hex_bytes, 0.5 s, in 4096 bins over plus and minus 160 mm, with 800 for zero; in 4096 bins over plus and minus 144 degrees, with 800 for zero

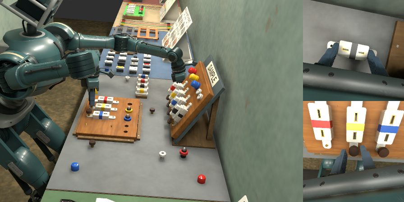R -204 735 1369, 0 100 0, 27 0 -96, 32. L 236 771 1597, 36 93 -3, -8 0 -100, 68. Base. Camera 1595, 4 46 89, 100 -8 0

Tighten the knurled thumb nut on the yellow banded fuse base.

8048067F97FE8017E8DF0800800800800800800798800800800
